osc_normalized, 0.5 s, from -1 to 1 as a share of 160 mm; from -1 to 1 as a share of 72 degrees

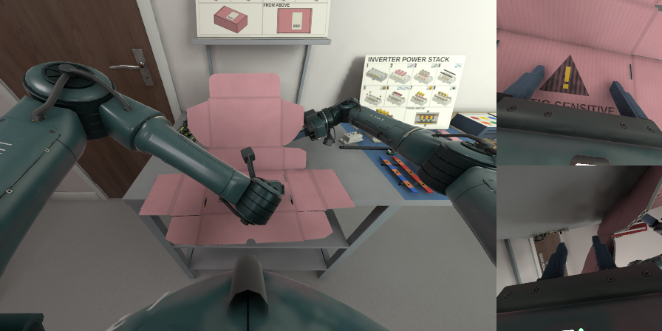R 612 -127 877, -3 91 -41, -100 -4 -1, 43. L 431 -19 818, 75 -1 -67, -2 -100 0, 110. Base. Head 0 42. Camera 111 0 1183, 75 0 -67, 0 -100 0

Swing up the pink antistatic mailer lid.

[-0.009, -0.234, -0.057, -0.111, -0.002, 0.000, 0.95, 0.000, 0.000, 0.000, 0.000, 0.000, 0.000, -0.99, 0.000, 0.000, 0.000, 0.000, 0.000]
